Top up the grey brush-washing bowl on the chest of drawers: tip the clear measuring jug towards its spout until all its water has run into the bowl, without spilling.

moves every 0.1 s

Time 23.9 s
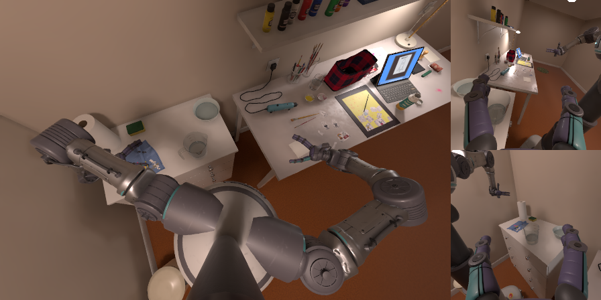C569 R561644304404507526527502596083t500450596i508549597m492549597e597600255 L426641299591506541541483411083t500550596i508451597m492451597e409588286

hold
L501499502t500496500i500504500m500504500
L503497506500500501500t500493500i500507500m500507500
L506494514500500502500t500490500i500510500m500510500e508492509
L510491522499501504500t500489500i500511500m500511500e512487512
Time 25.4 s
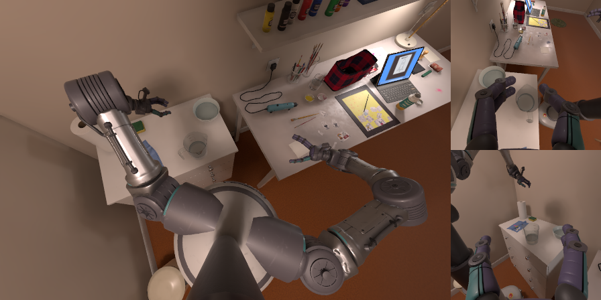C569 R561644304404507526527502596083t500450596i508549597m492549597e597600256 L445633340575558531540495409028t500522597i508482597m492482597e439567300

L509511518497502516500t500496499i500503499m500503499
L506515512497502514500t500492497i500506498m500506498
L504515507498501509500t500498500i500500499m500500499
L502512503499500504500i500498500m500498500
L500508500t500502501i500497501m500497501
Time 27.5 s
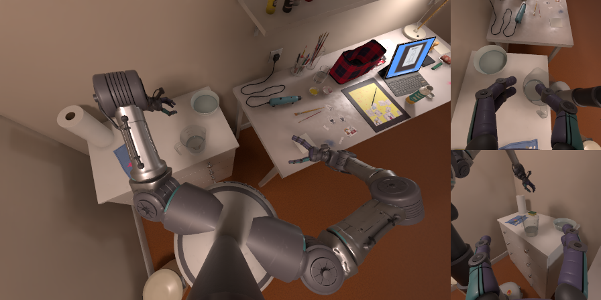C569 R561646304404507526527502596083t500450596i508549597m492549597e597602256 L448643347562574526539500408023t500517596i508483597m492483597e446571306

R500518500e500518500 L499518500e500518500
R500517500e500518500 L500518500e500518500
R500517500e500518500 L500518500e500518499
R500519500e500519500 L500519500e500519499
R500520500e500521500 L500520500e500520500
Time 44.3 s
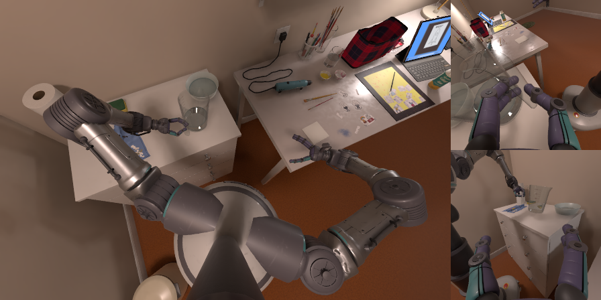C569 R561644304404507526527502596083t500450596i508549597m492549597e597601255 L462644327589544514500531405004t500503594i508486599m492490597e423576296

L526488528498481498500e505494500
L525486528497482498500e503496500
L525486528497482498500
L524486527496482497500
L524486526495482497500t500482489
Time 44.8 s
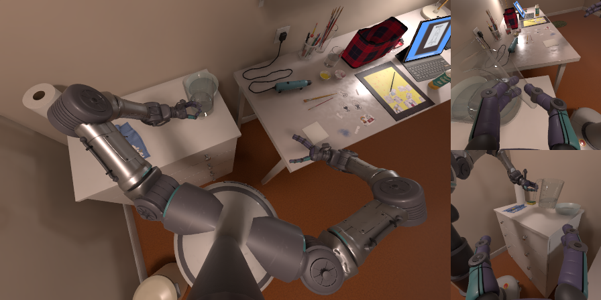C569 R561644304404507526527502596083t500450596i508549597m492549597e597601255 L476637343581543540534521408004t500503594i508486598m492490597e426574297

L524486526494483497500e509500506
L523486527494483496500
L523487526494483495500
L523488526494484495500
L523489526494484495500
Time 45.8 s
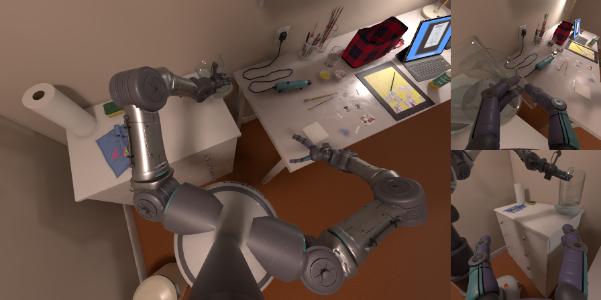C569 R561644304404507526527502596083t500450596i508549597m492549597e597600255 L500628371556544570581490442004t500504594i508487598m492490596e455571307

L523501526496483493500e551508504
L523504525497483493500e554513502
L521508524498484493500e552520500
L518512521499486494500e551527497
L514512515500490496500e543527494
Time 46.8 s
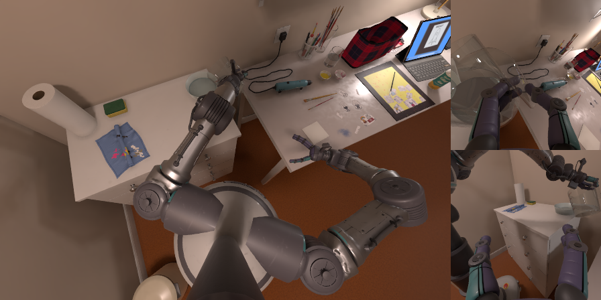C569 R561644304404507526527502596083t500450596i508549597m492549597e597600255 L516638389533542584593470478004t500504595i508487598m492491596e492591306

hold
hold
hold
L499498500500500501500
hold
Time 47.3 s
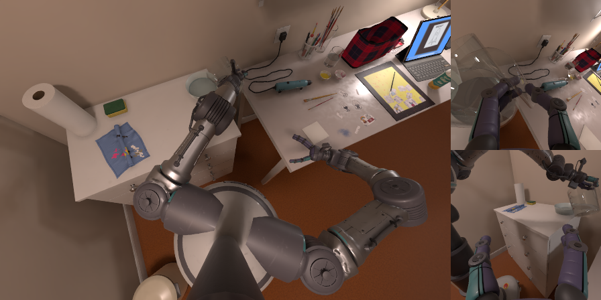C569 R561644304404507526527502596083t500450596i508549597m492549597e597601255 L516638389533542584593471478004t500504595i508487598m492491596e492591306

hold
L499498499500500499500
L497497498499500497500
L494495497498500493500
L491495495497500490500
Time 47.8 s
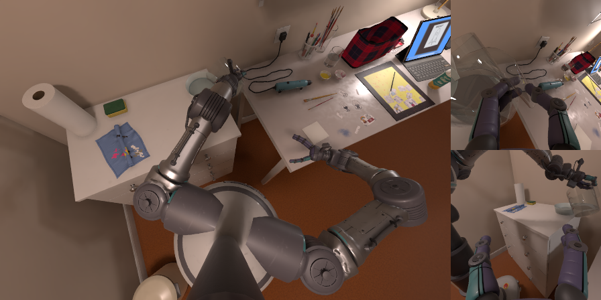C569 R561644304404507526527502596083t500450596i508549597m492549597e597601255 L514637388536542583590462479004t500504595i508488598m492491596e490589307

L492495495497501489500
L493496495497501490500
L494497497498500492500t500481488i500530477m500518489
L495497499498500493500
L495497500499500494500
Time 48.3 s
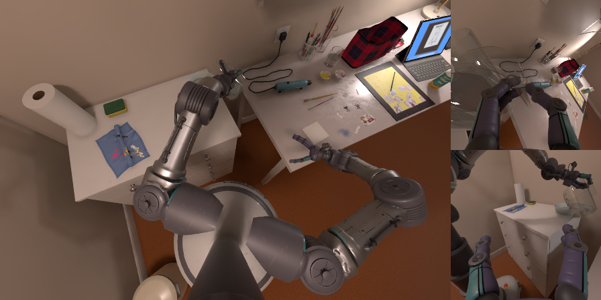C569 R561644304404507526527502596083t500450596i508549597m492549597e597601255 L511636387544539581583447481004t500505595i508488597m492491596e483585309

L495497500499500495500
L496497500499500495500
L496497500499500495500
L496497501499500494500
L496497501499500494500
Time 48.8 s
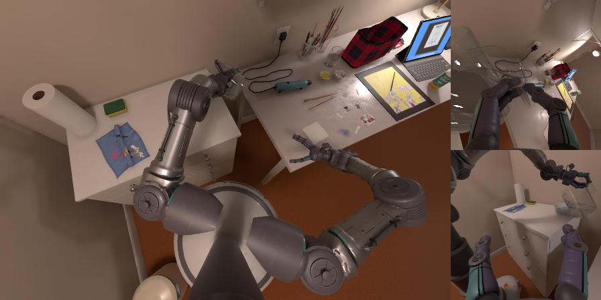C569 R561644304404507526527502596083t500450596i508549597m492549597e597601255 L509635388548536580576437482004t500505595i508489597m492491596e478584311

L495497501499500495500
L496497501499500495500
L496497501499500494500
L495497501499500494500
L495497501499500495500
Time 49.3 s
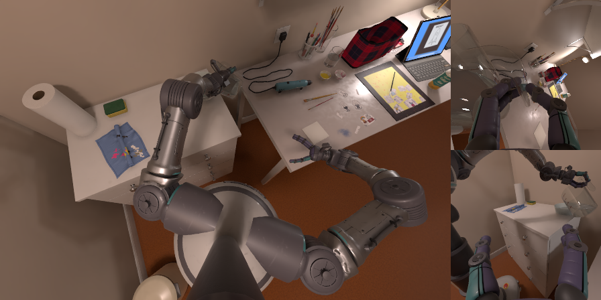C569 R561644304404507526527502596083t500450596i508549597m492549597e597601255 L506634388552532579568428484004t500505595i508489596m492491596e473585313

L495496501499500495500t500480487i500528479m500517490
L496496500498500494500
L496496501499500494500
L495496501499500494500
L495496501499500494500
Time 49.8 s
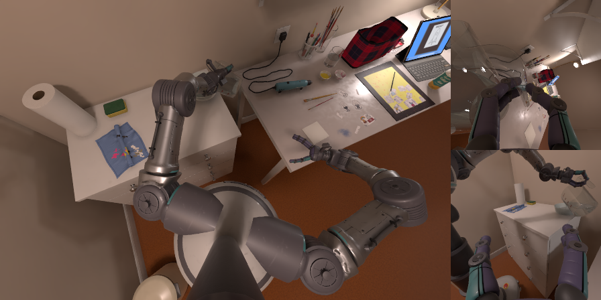C569 R561644304404507526527502596083t500450596i508549597m492549597e597601255 L504633389556528578559420486004t500505595i508489596m492491596e469586314

L495496501499499494500
L495496501499499494500
L495496500498500494500
L496497500498500494500
L496497501499500494500
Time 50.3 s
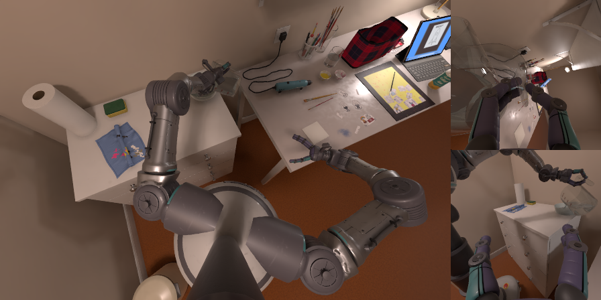C569 R561644304404507526527502596083t500450596i508549597m492549597e597600255 L502631390558524578549414489004t500505595i508490596m492491596e465586315

L495496501499500494500
L495496501499500494500
L495496501499500494500
L495496501499500494500t500479487i500527481m500518490
L495496501498500494500
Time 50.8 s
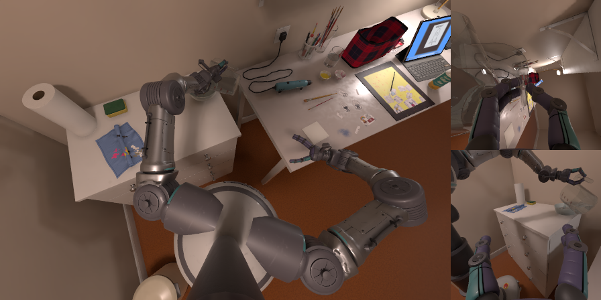C569 R561644304404507526527502596083t500450596i508549597m492549597e597601255 L499630391561518577539408492004t500506596i508490595m492491596e461588315

L495497501498500494500
L494497501499500494500
L494496501499500494500
L494495502499500494500t500478485i500525482
L493495502499500493500
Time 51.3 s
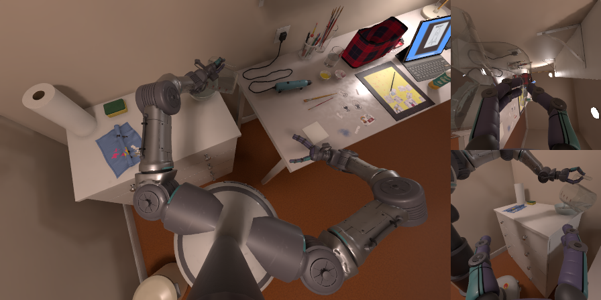C569 R561644304404507526527502596083t500450596i508549597m492549597e597601255 L496628392563513577527404494004t500506596i508491595m492491595e457589316

L493496501498500493500
L493496501498500494500
L493496502499500494500
L492496502499500493500
L491496502498500493500
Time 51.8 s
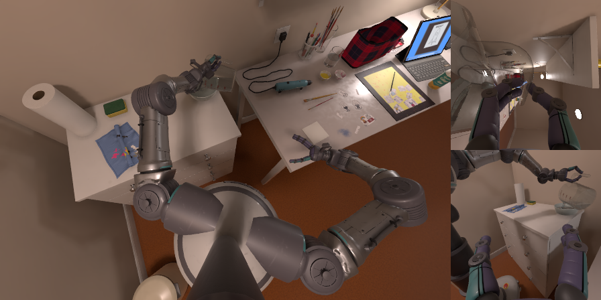C569 R561644304404507526527502596083t500450596i508549597m492549597e597601255 L492626393564507576515401497004t500506596i508492595m492491595e454591316

L491496502498500493500
L490495503498500492500i500524484
L488495503498500490500
L486495504498499489500
L484495505497499489500t500477484
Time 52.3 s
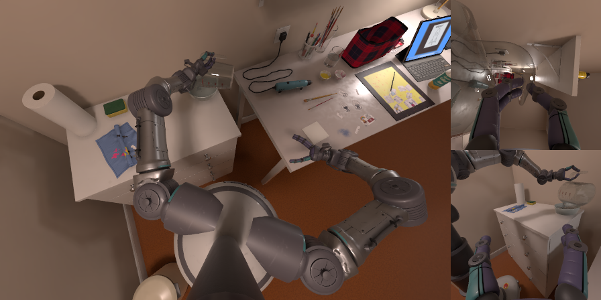C569 R561644304404507526527502596083t500450596i508549597m492549597e597601255 L485624395564499577497400501004t500506596i508492595m492491595e450594316

L483495505497500488500
L482496504497500487500
L482496504497500487500
L483497504497500488500
L485498504498500489500
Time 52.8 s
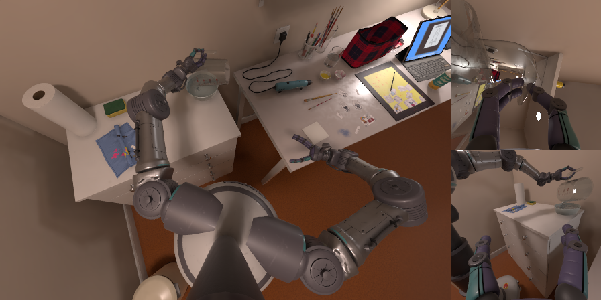C569 R561644304404507526527502596083t500450596i508549597m492549597e597601255 L477622397563490577476403507004t500506596i508492595m492491595e447599316

L488499503498499491500t500476483i500523485
L491499502498499494500
hold
hold
hold
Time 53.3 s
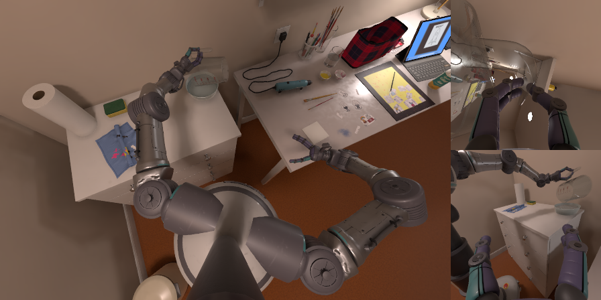C569 R561644304404507526527502596083t500450596i508549597m492549597e597601255 L473622399562486577467406508004t500506596i508492595m492491595e446602316

hold
Li500522486
hold
hold
L500498499501501501500
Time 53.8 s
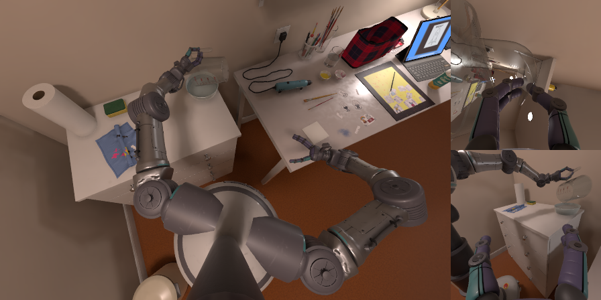C569 R561644304404507526527502596083t500450596i508549597m492549597e597601255 L473622399562486577468406508004t500506596i508492595m492491595e446602316

L499497499501501504500
L499494499502500509500
L500493499503500513500
L500492498504501515500
L499492497505502517500
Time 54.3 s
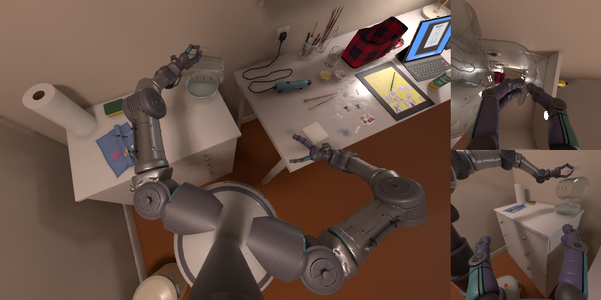C569 R561644304404507526527502596083t500450596i508549597m492549597e597601255 L473619398565495576489401503004t500506596i508492595m492491595e445597316

L498495495505504517500
L497497492505506516500t500476482i500522487
L497498489505508515500
L496500488506510515500
L495501486506511514500
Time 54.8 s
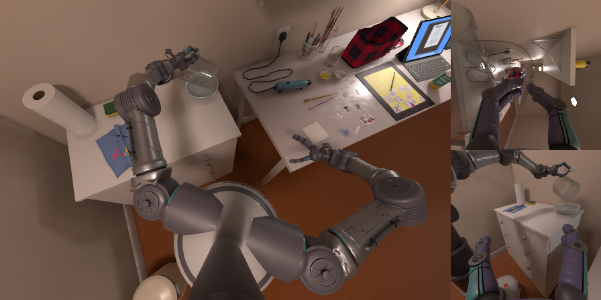C569 R561644304404507526527502596083t500450596i508549597m492549597e597601255 L471618393575509566519402492004t500506596i508491595m492491595e444592314

L495502485506511513500
L495503483506511512500
L494503483507512512500e498494498
L494504482507513512500
L495504482507513511500
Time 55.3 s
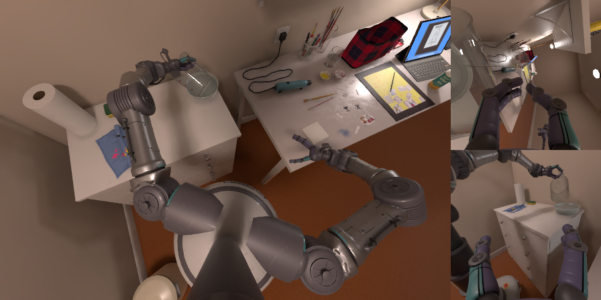C569 R561644304404507526527502596083t500450596i508549597m492549597e597601255 L468621383584520550537411474004t500506596i508491596m492491595e441589313

L494505481508513510500
L494505481509513510500
L494506480509513510500
L494507480509514509500
L494507479509514508500
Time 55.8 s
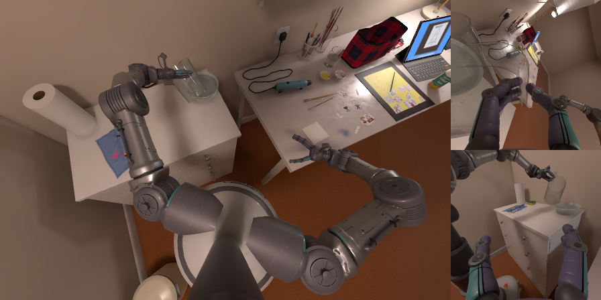C569 R561644304404507526527502596083t500450596i508549597m492549597e597601255 L465625372590529532542425450004t500505595i508490596m492491595e438587311

L494507479509514507500
L494507479510514507500
L494508479510514507500
L494509478511514506500
L493509478511514505500
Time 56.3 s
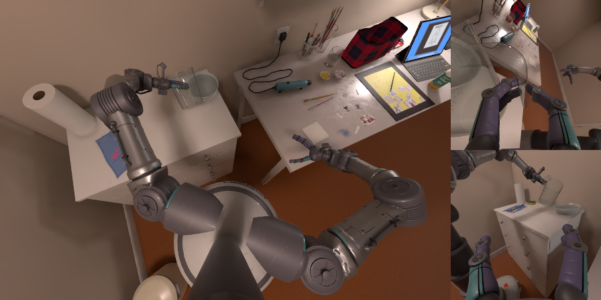C569 R561644304404507526527502596083t500450596i508549597m492549597e597601255 L462630360592536514534442426004t500505595i508490596m492491595e435585309

L493509478511514505500
L493509478512514504500e497497497
L494509477512514503500i500525484m500517491
L494510477512514503500
L493510476512514503500
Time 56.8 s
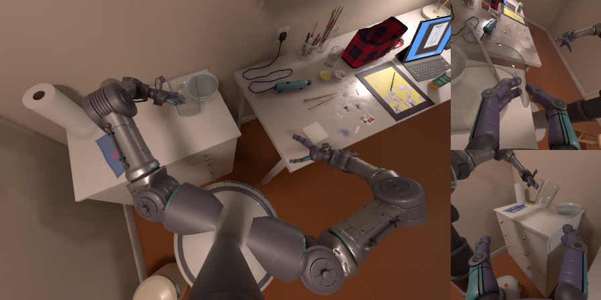C569 R561644304404507526527502596083t500450596i508549597m492549597e597601255 L458636348591541498515462409004t500505595i508490596m492491595e433584307

L492511476512513502500
L493511476513513501500
L493512476514514501500
L493513475514513500500
L493513475513513499500
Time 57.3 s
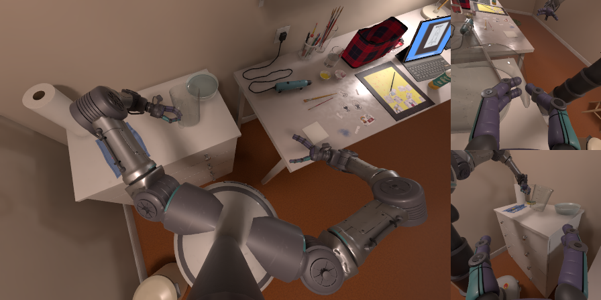C569 R561644304404507526527502596083t500450596i508549597m492549597e597601255 L455642335589544487494483402004t500505595i508489596m492491595e428583304

L493513475513513498500
L493514474514512498500
L492515474515511497500e489503492
L492515474515510496500
L493515476512508497500
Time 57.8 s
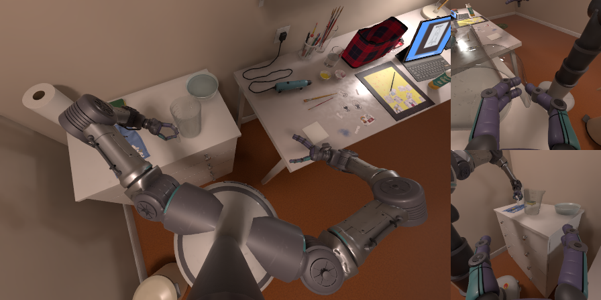C569 R561644304404507526527502596083t500450596i508549597m492549597e597601255 L450651320587544480472512405004t500505595i508489597m492490596e421585300

L494514479509507497500
L495513481506505498500
L495513484503503499500t500478484i500527483m500518491
L496512488501502500500
L498512492
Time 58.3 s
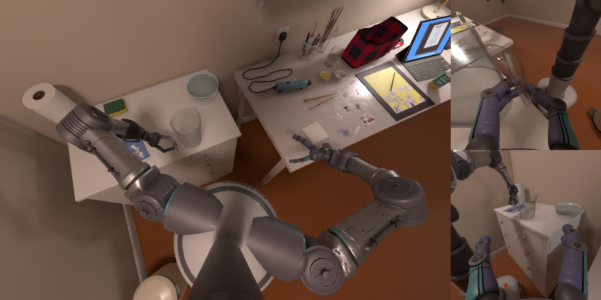C569 R561644304404507526527502596083t500450596i508549597m492549597e597601255 L448658312587544477466519408004t500504595i508489597m492490596e417589297

L499511496
L499509499499500500500
L500506500496500502500
L500505500493500503500
L500503501493500502500
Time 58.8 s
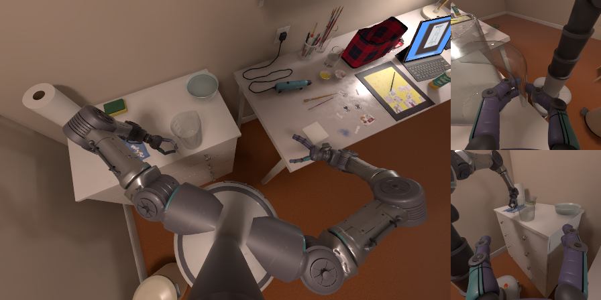C569 R561644304404507526527502596083t500450596i508549597m492549597e597601255 L448663311585545473465511407003t500504595i508490597m492490596e417593298

L500502500495500502500
L500501500m500520489
hold
hold
L500500500499500500500t500483490i500520489m500515493
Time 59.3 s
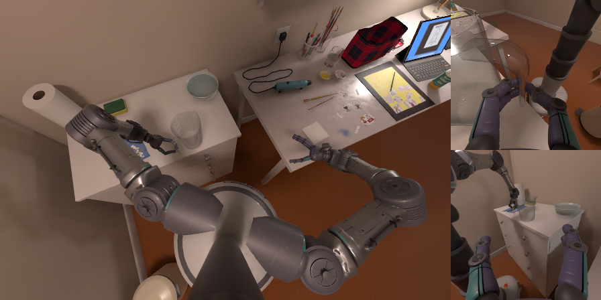C569 R561644304404507526527502596083t500450596i508549597m492549597e597601255 L448663311585545472465508407004t500505595i508490596m492490596e418594299

L500501500t500494497i500507497m500506498
Lt500500499i500499500m500499500
L500501500t500500499
Lt500500499i500499500
L499500500t500501500m500499500
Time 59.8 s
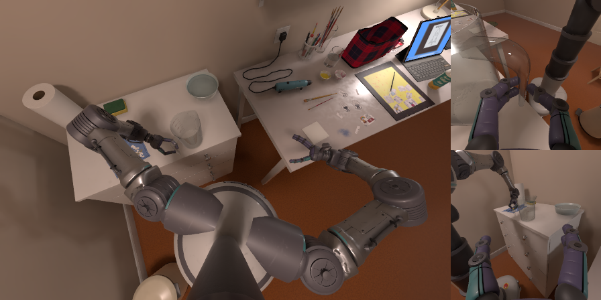C569 R561644304404507526527502596083t500450596i508549597m492549597e597601255 L448664311585545471465507407008t500507595i508488597m492487597e418594299

L496499501t500503500i500498500m500498500
L493498502t500510501i500493500m500493500
L487495504t500513501i500490500m500491500
L481491506t500514501i500488500m500489500
L476486507t500513500i500489500m500488500
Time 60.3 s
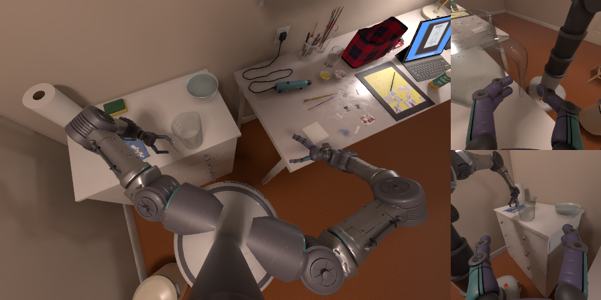C569 R561644304404507526527502596083t500450596i508549597m492549597e597601255 L442661313585545471465507407029t500519596i508479597m492479597e417594299

L472482507t500513500i500489500m500488500
L472478507t500512500i500488500m500488500
L474476506t500510500i500490500m500490500
L479478504i500495500m500494500
L484482503m500498500
